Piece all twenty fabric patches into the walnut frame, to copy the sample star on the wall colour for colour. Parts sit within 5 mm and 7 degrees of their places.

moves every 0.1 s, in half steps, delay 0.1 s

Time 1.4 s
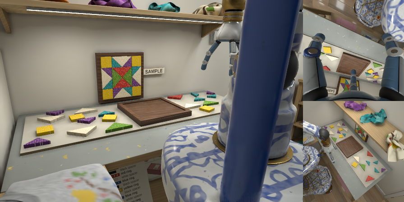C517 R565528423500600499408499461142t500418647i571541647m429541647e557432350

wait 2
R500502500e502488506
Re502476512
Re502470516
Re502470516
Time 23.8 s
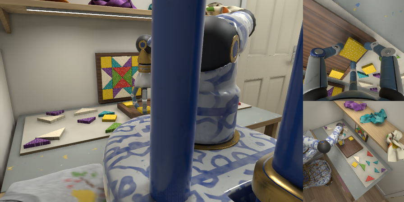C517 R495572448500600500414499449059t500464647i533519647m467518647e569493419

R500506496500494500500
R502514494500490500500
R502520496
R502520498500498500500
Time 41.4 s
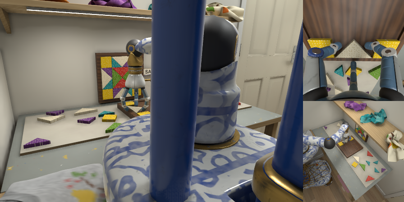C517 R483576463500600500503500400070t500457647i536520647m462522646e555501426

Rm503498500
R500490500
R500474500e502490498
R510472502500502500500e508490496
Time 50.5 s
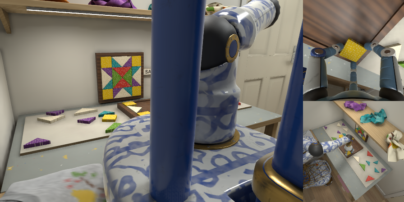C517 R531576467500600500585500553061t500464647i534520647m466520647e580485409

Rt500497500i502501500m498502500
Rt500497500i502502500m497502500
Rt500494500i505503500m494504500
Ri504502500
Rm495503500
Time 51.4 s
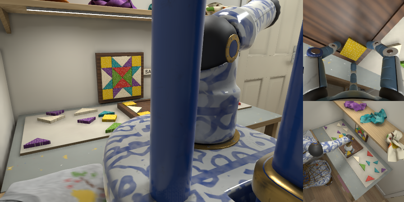C517 R531576467500600500585500553075t500456647i539522647m459524647e580484409

R506486508500482500500i499500500m503498500
R512496518500468500500i499499500e504516502
R517500526500456500500e504526506
R521500532500444500500
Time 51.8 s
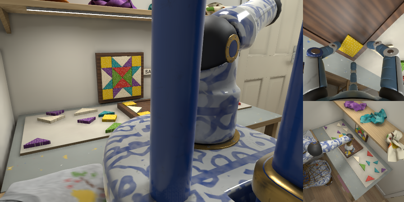C517 R533572469499600500577500564073t500456647i539523647m461522647e581484408

R523500537500436500500
R525500539500432500500e496522510
R527500539500430500500e496528512
R527500539500430500500e492526514
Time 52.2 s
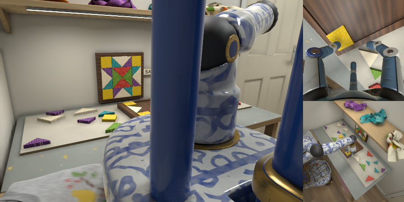C517 R538572477499600500540501591072t500456647i539522647m462522647e580489410

R525500539502432498500e490524514
R525500541502432498500
R527500541502430500500
R523500537502436500500
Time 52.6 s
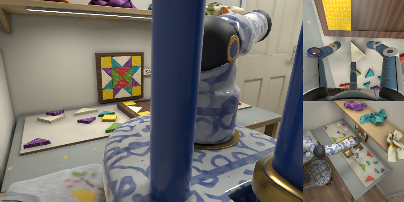C517 R544572486499600499489501599072t500456647i539522647m462522647e578495413

R519502528502444498500
R514504520500460498500e488516510
R510506512500478498500
R504508506502490500500
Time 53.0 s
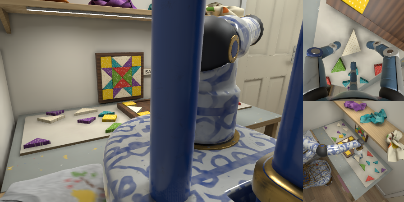C517 R548573492499600499450500586072t500456647i539522647m462522647e574498416

R502504502502496500500
R500502502
hold
R500500500
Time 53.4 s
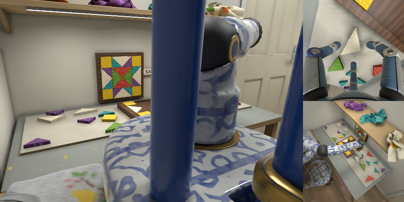C517 R549574493499600500446499584072t500456647i539522647m462522647e574499417

hold
hold
R500520500t500505500i496497500m505498500
R500538500
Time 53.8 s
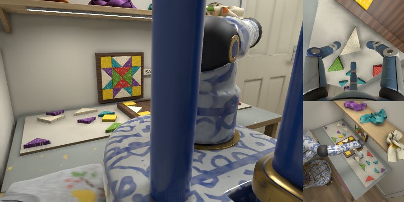C517 R549574493499600500446499584072t500456647i539522647m462522647e574499417

R498538500t500505500i496497500m505497500
R498526500t500505500i495498500m505497500
R500514500i495498500
Rt500504499i496498499m504497499
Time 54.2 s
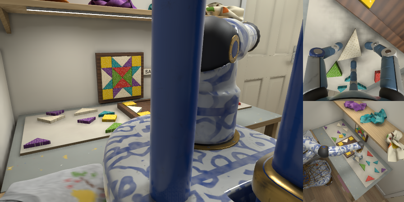C517 R549581494499600500446499584061t500462647i534519647m468519647e573503418

Rt500505499i495497499m505497499
Rt500501500i499499500m499500500
Rt500502500i499499500m502499500
Rt500506500i495497500m506497500
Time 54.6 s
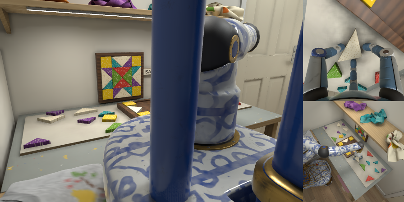C517 R549582494499600500446499584051t500467646i529517646m471516646e573503418

Rt500508500i493496500
Rt500503499i495497499m504498499
R500496500t500502499i497498499m503497499
R500482500m503497498
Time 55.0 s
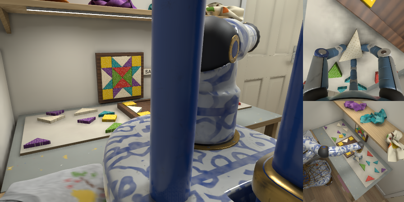C517 R549582494499600500446499584043t500471646i526515646m475515647e573503417

R498466498e504486496
R486456486m503498499e510480492
R471456469500500498500
R455466453498502498500
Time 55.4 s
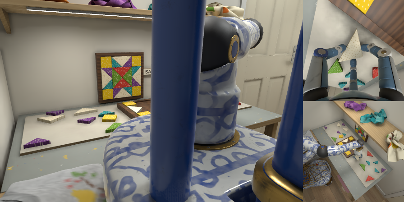C517 R547574492499600500446499584043t500470646i526515646m475514646e575500416

R439482439
R428494426498502502500e518478482
R422498418e516480482
R418500416498502502500e506482490
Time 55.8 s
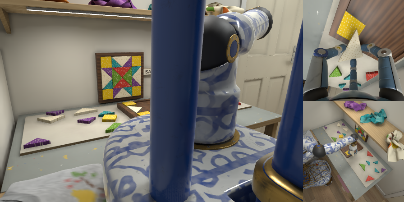C517 R533571477500600500447500585043t500470646i526515646m475514646e579492412

R420500418498504500500e500486496
R428502428
R441504441498502502500
R463506461
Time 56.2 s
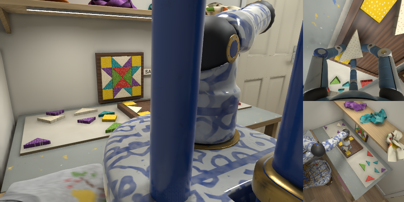C517 R517571461501600500449500586043t500470646i526515646m475514646e579488411

R480506478
R490506492
R496504498
hold
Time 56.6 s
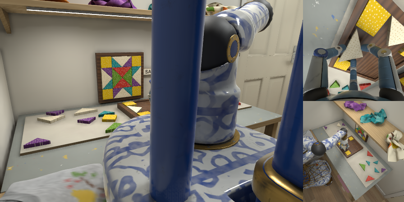C517 R513572457500600500449500586043t500470646i526515646m475514646e577487412

hold
R500504498
R502512496
R502518498e502512502
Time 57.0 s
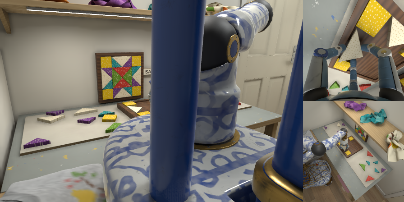C517 R513573456500600499449500586043t500470646i526515646m475514646e577487412

R500520500e504518502
R502514498
R502506494
R502500496
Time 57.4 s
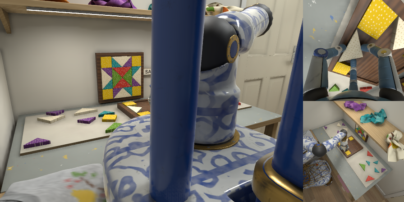C517 R513577456500600499449500586043t500470646i526515646m475514646e578490412

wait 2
Ri498498499m502498499
Rt500501500i499499500m501499500
Rt500499500i501500500m499500500
Rt500498500i501501500m499501500
Rt500498500i502501500m498501500
Rt500498500
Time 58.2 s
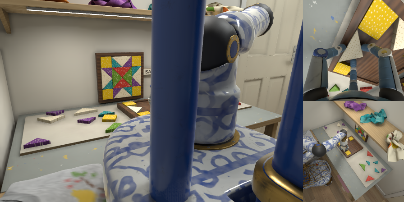C517 R514577456500600500449500586045t500469646i527516646m474515646e578490412

Rm498501500
Rt500499500
R500498500
R500484500
R496470498i501500500
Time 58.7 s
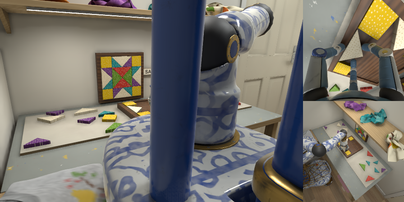C517 R514576456500600500449500586049t500467646i528516646m472516646e578490412

R482476490500492500500t500499500
R462492479500480500500
R441500465500466500500e472504521
R423500454500456500500e463508527
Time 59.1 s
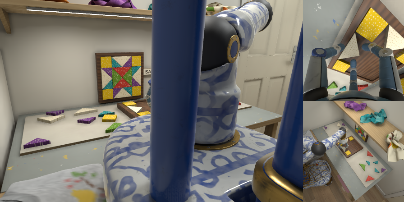C517 R510572453500600500443500582050t500467646i529516646m472516646e576487412

R407500444500448500500e451506533
R399500438498444500500e439504537
R395500438498444500500e429506538
R395500438500442502500e421508536
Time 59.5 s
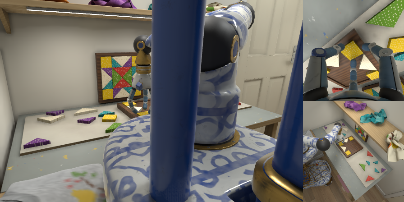C517 R490572441500600500417500555050t500466646i529516647m472516646e566488420

R395498438500442502500e417508532
R397498438500442502500e407514530
R397500438498442500500e403514526
R397500438498442500500e398510518
